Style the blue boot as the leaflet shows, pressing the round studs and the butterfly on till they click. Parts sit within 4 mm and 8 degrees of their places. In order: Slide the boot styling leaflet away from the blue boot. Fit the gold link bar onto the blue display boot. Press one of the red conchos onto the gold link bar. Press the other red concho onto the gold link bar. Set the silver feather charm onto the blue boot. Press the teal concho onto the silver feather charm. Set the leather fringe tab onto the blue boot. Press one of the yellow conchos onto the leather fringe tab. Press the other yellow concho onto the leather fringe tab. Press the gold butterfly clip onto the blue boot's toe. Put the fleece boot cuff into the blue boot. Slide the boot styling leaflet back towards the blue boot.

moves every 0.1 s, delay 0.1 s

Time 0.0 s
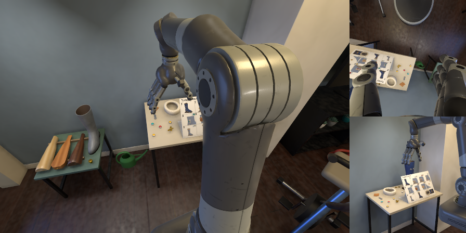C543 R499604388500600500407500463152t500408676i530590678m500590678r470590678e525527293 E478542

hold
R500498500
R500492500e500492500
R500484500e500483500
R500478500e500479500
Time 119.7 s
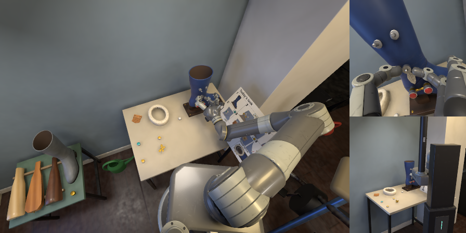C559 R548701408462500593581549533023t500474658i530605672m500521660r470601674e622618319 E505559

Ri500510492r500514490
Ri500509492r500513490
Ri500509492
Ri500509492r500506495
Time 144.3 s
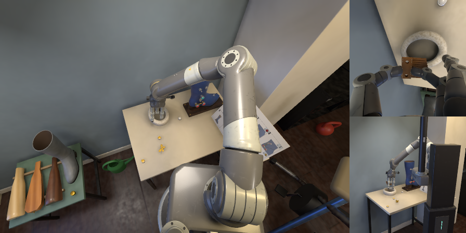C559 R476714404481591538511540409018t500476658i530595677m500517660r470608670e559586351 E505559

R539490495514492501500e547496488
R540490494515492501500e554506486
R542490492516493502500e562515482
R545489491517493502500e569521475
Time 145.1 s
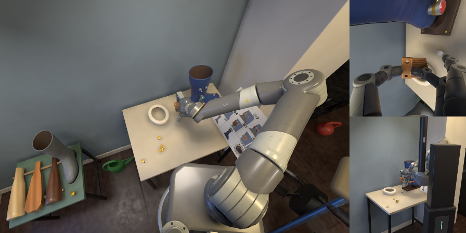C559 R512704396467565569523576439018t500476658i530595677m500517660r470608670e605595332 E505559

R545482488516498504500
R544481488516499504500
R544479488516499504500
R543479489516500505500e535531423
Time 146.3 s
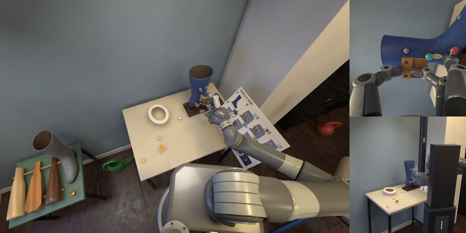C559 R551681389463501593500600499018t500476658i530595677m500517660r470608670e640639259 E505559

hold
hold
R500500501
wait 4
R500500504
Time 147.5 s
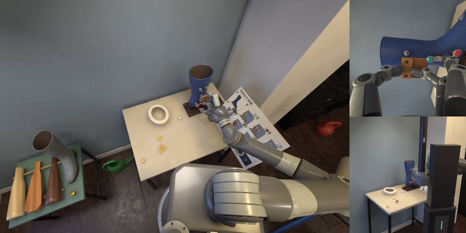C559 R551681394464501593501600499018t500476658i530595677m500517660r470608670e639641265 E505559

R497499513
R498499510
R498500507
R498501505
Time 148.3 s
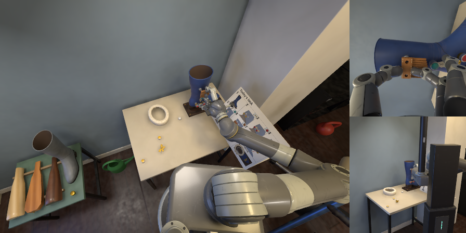C559 R549681401464503593501600497018t500476658i530595677m500517660r470608670e638642271 E505559

hold
R500500501
R500500501
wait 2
R499500504499501500500
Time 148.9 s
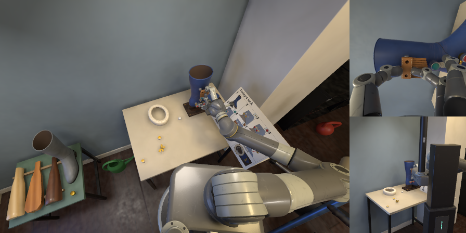C559 R549681402464503593501600497018t500476658i530595677m500517660r470608670e638642272 E505559

R498499506
R497499508
R498499507
hold
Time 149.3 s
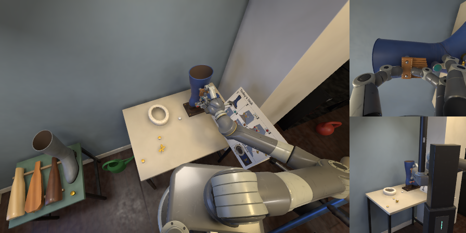C559 R548680404465504594501600496018t500476658i530595677m500518660r470608670e638641274 E505559

R500500501
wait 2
Rt500505498m500492496
Rt500502499m500497499
Rt500499500m500501500
Rt500498500m500502500
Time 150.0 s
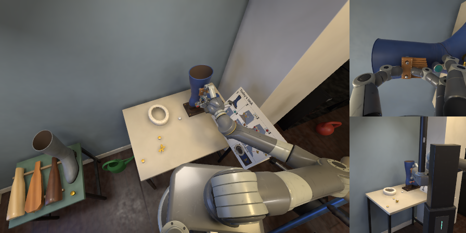C559 R547680404465504594501600496018t500476658i530595677m500517660r470608670e638642275 E505559

Rt500496500m500504500
Rt500495500m500505500
Rt500497500i500515492m500506500r500508494
Rt500499500i500520488r500511492
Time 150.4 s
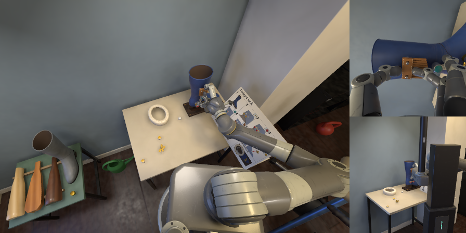C559 R548680405465504594501600496025t500473658i530595677m500521661r470608670e638642275 E505559

Ri500520487r500508494e501496502
Rt500501500i500516489r500505496
Ri500511492r500505496
Ri500506495r500505496
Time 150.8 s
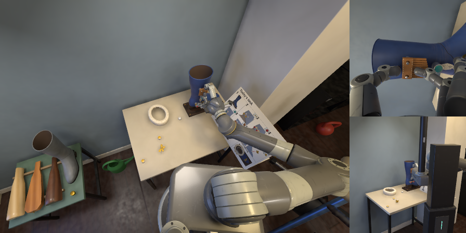C559 R548680404465504594501600496030t500472658i530618663m500525661r470616664e638641276 E505559

Ri500503498r500505496
R500500500r500505495
Ri500502498r500504496
R500500499r500504496
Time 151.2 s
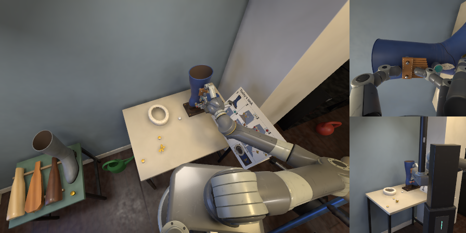C559 R548680404465504594501600496029t500473658i530623658m500525661r470621661e638641276 E505559

R501500496r500503497
R503500492
R505501486498499500500
R504502480496498499500t500497500m500502500r500503497
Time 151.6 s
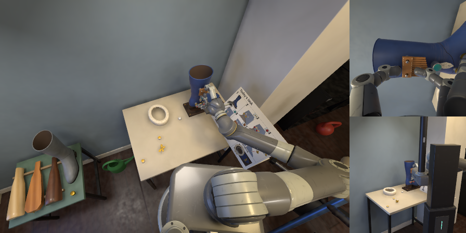C559 R548681403465504594501600496029t500473658i530624657m500525661r470619662e638641274 E505559

R496509477493495497500r500503497
R486517479489492495500t500498500r500506494
R476523487487491493500e502457532
R469526493486491492500
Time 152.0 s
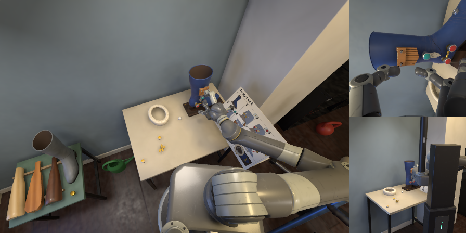C559 R546685393459516590506599486033t500470658i530624657m500527661r470617663e640631272 E505559

R466526498487491491500
R466523500487491491500
R467521501487491491500
R468520500488491490500e467455560
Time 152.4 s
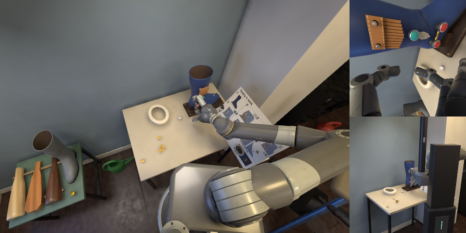C559 R532697391451538578522592469034t500470658i530624657m500527661r470619662e635614295 E505559

R470518500488491490500
R471517500488491489500
R471517498489491489500
R472516497489491489500
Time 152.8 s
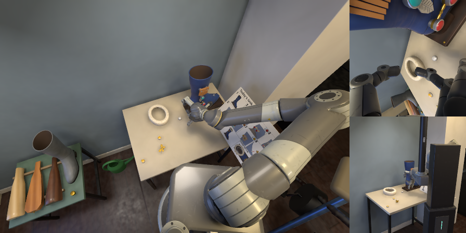C559 R518706390448558562540581458034t500470658i530624657m500527661r470619662e619597319 E505559

R472516495489490489500
R473516495489490489500
R473516493490490489500
R473516491490490489500
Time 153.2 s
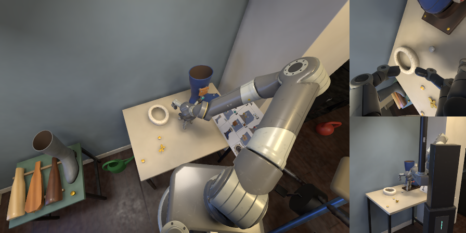C559 R506715388451575544559566453034t500470658i530624657m500527661r470619662e595584336 E505559

R474516488490490489500
R474516486491490488500
R475515484491490488500
R476514482492490489500
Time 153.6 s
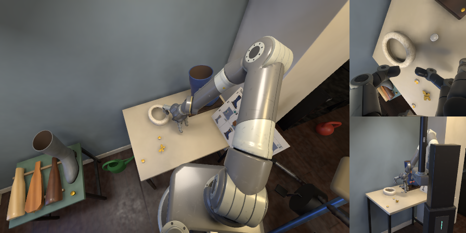C559 R494722382459587526575549456034t500470658i530624657m500527661r470619662e565575345 E505559

R478513479493490489500
R480513475493489488500
R481511473494489487500
R483511471494490487500e431497483
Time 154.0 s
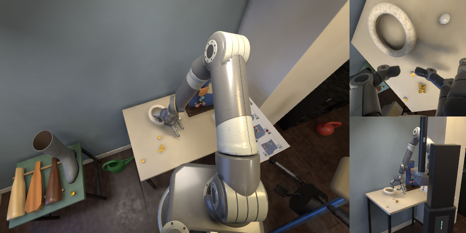C559 R484729373471595509588531465034t500470658i530624657m500527661r470619662e535571345 E505559

R486511473496490487500e435501480
R489512476497490486500e435504476
R492512482499492487500
R495512489500494489500
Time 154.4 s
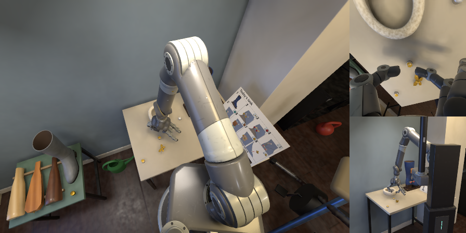C559 R478734361489599500597511478034t500470658i530624657m500527661r470619662e507571336 E505559

R499508495500496493500
R500503498500498497500
hold
R501500500
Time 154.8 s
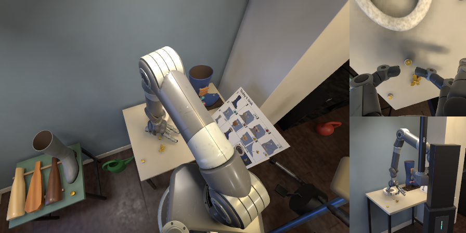C559 R477737358500600499599500485034t500470658i530624657m500527661r470619662e494574330 E505559

hold
hold
R500501500
R501505499
R501511498
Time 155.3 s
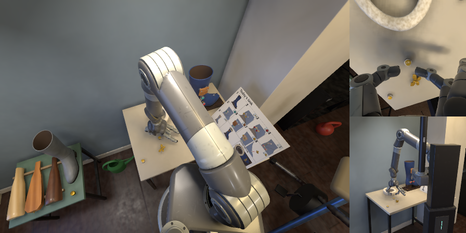C559 R477737358500600499599500485034t500470658i530624657m500527661r470619662e494574330 E505559

R501516497
R502518498
R502515498
R501512499
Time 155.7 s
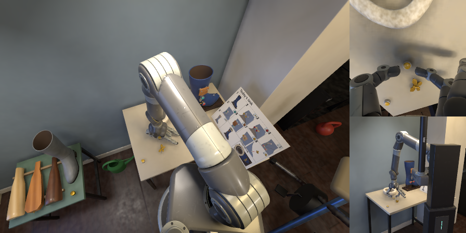C559 R478744357500600499599500484034t500470658i530624657m500527661r470619662e493580332 E505559

R500509500
R500507500
hold
hold
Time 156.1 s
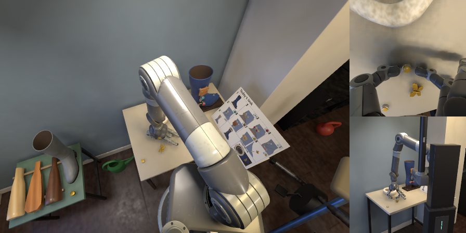C559 R478748357500600499599500485034t500470658i530624657m500527661r470619662e492584334 E505559

Rt500505500m500495499
R500500500t500506500m500494499
hold
Rt500503500m500495500
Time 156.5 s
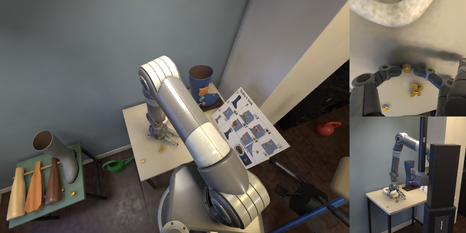C559 R478748357500600499599500485024t500475658i530624657m500522660r470619662e492584334 E505559

Rt500502500m500495500
Rt500503500m500495500
Rt500504500m500495500
Rt500501500m500495500
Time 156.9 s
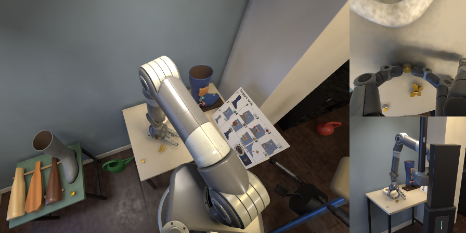C559 R478748357500600499599500485018t500477658i530624657m500518660r470619662e492584334 E505559

Rt500502498i500498501m500495497r500505496
Ri500495504r500503498
Rt500504497i500493505m500494497r500501499
Rt500505498i500495504r500498501
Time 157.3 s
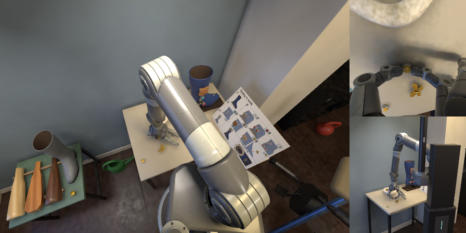C559 R478748357500600499599500485017t500477658i530621660m500517660r470621660e492584334 E505559

Ri500495504m500493497r500497503
Rt500506498i500496503m500492497r500494505
Rt500506497i500495504m500491496r500492506
R500500500t500507497i500494504m500490496r500495503
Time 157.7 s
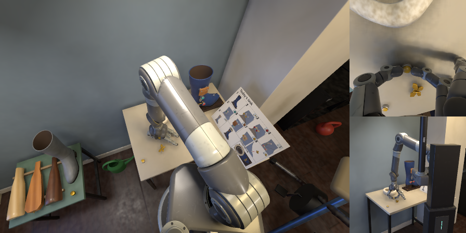C559 R478748357500600499599500485017t500477658i530615664m500517660r470616664e492584334 E505559

R500496500i500494504m500490495r500497502
R500491500501500500500t500508496i500493505m500489494r500495503
R501485500502500501500i500494504m500488494r500493504
R503479501504500502500i500494504m500487494r500494504
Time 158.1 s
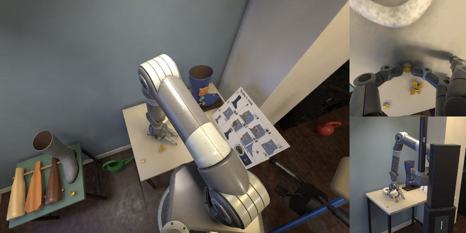C559 R478745357500600500599500485017t500477658i530607670m500517660r470609669e492582333 E505559

R508474504509500505500t500509495i500495503m500486493r500493504
R514472508513499507500i500495502r500494503
R522472513515499508500t500510495i500496502m500485492
R529474517515500509500i500496502r500495502
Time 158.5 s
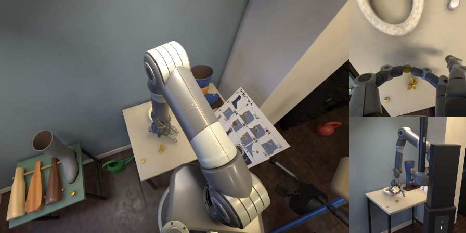C559 R482734360491598516598511487017t500477658i530600674m500517661r470601673e498571331 E505559

R533476519515500509500i500496502r500495502e546484512
R535476520515499509500e548487511
R534475518515499509500e550490510
R535475516515499509500i500498501r500498501e549493508
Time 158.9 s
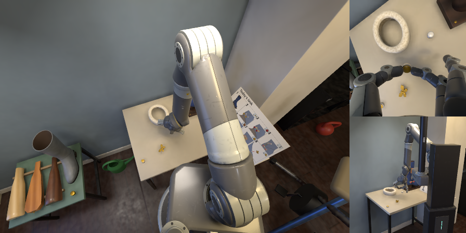C559 R497722369478590538596527492016t500477659i530597675m500517661r470596675e518562335 E505559

R533475513515499509500e546496507
R532475511515499509500e545499506
R531476510516499508500e543503505
R531476509516500508500e543506504
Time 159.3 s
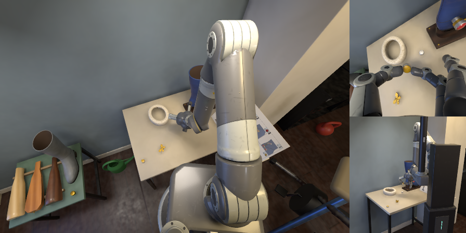C559 R511710375467576556592540501016t500477659i530595676m500517661r470595676e538559338 E505559

R530477508516500508500e543509505
R531477508517500507500e543512505
R532478507517501507500e545515503
R533478507517502507500e547516501
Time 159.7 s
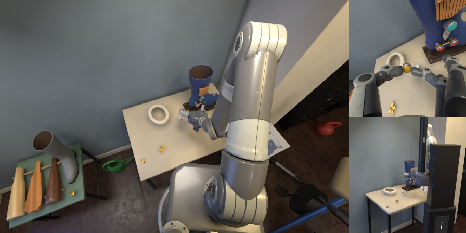C559 R524699379460556573587548512016t500477659i530595676m500517661r470594676e556562339 E505559

R535477507517502506500e546516498
R536477508517502506500e546517495
R534479509517503506500e545519494
R530482509517503505500e543523494
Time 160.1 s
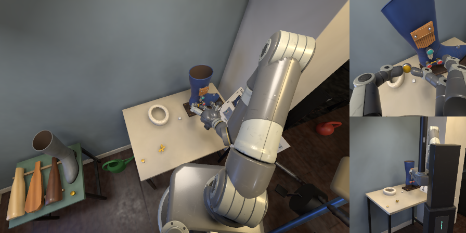C559 R539687382458532585583551521016t500477659i530595676m500517661r470594676e575567337 E505559

R523486510517504505500e540529496
R516490511517504505500
R508496510514503504500
R503500508510503503500
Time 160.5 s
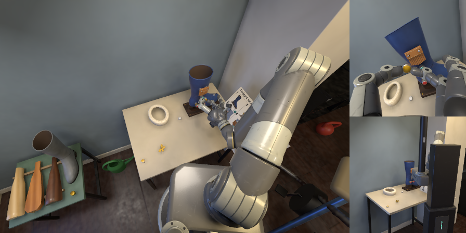C559 R548681387462508592581551530016t500477659i530595676m500517661r470594676e592577335 E505559

R501500505
R500500502502501500500
R500501500
hold
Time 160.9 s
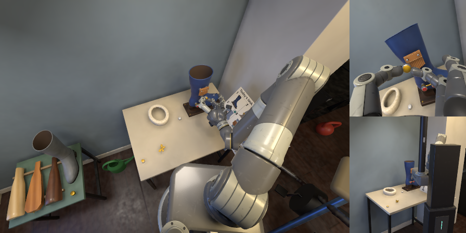C559 R548680389464500593581550531016t500477659i530595676m500517661r470594676e597584335 E505559

R500500500500500501500
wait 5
R499500500
hold
hold
